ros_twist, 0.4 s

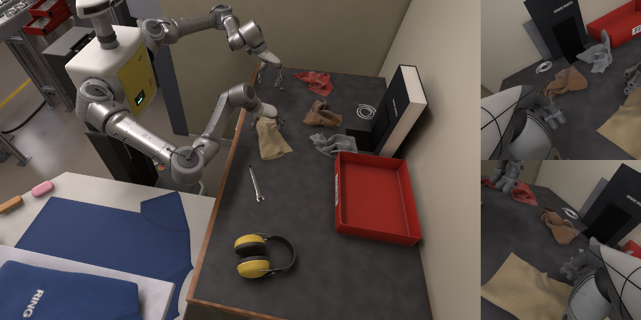R 647 31 974, -3 8 -100, 94 33 -1, 103, tips 9 -10 133, 25 111 135, 7 109 135, -12 104 133. L 626 226 1052, -7 -15 -99, -99 -9 9, 54, tips 13 -16 134, 25 -86 135, 7 -86 135, -11 -86 132. Base. Camera 727 -835 1820, -14 61 -78, 98 21 -1

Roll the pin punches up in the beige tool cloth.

right_twist: {linear: {x: 0.000, y: 0.000, z: 0.000}, angular: {x: 0.00, y: 0.00, z: 0.00}}
right_gripper: {position: 0.090}
right_thumb: {thumb_x: 0.001, thumb_y: 0.022, thumb_z: 0.001}
right_index: {index_x: 0.000, index_y: -0.017, index_z: 0.001}
right_middle: {middle_x: 0.000, middle_y: -0.013, middle_z: 0.002}
right_ring: {ring_x: 0.000, ring_y: -0.014, ring_z: -0.001}
left_twist: {linear: {x: 0.008, y: 0.004, z: 0.005}, angular: {x: 0.00, y: 0.00, z: 0.00}}
left_gripper: {position: 0.054}
left_thumb: {thumb_x: 0.000, thumb_y: 0.000, thumb_z: 0.000}
left_index: {index_x: 0.000, index_y: 0.000, index_z: 0.000}
left_middle: {middle_x: 0.000, middle_y: 0.000, middle_z: 0.000}
left_ring: {ring_x: 0.000, ring_y: 0.000, ring_z: 0.000}
cmd_vel: {linear: {x: 0.000, y: 0.000}, angular: {z: 0.000}}
